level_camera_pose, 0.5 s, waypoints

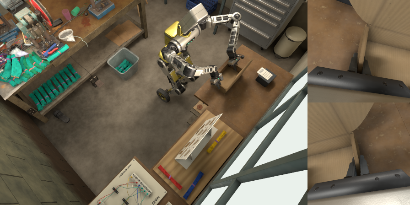R 505 1654 901, 42 81 -40, -69 1 -72, 10. L 688 1669 1099, 40 83 -39, -69 0 -72, 9. Base. Camera 1697, -4 91 42, 100 5 0
R626914475542581460431501428010 L672917525540583461431500428009 B500500500

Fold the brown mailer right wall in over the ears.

R626921475541582460430500429008 L672918525542582460431501428000
